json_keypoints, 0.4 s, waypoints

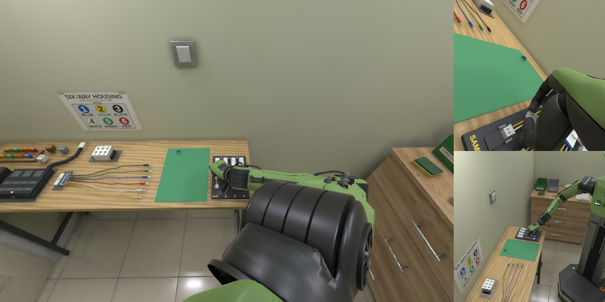R 393 -417 835, 19 -11 -98, 93 -30 21, 2, tips 18 34 106, 18 58 108, 7 45 63, -10 43 56. Head -55 48. Camera 95 -65 1522, 38 -55 -74, -82 -57 0
{"arm": {"points": [370.8, -403.7, 952.5, 382.7, -414.0, 833.0, 403.6, -420.7, 837.8], "thumb": [17.8, 33.8, 106.4], "index": [18.3, 57.8, 108.1], "middle": [6.6, 44.7, 62.7], "ring": [-9.9, 42.5, 55.7]}, "head": [-0.961, 0.839]}

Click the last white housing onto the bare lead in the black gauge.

{"arm": {"points": [317.9, -423.3, 951.0, 326.6, -429.6, 831.1, 346.1, -426.1, 834.0], "thumb": [17.9, 40.2, 103.6], "index": [19.6, 51.9, 105.1], "middle": [6.6, 44.8, 62.6], "ring": [-9.9, 42.6, 55.6]}}
